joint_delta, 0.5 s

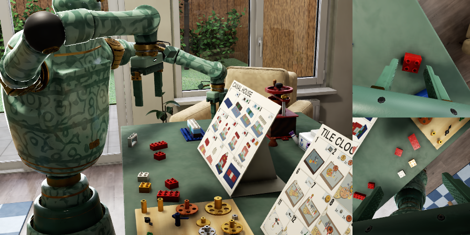R joints 131 32 -101 107 -99 107 -142, 450 -119 300, 0 0 -100, 0 -100 0, 110. L joints 73 84 -83 72 117 -83 -6, 405 635 37, -1 1 -100, 30 95 0, 49. Torso joints 254. Base. Camera 986 -1122 560, -40 88 -27, 92 40 -4

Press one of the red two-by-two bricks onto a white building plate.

L479487493483493540480500 B500500500
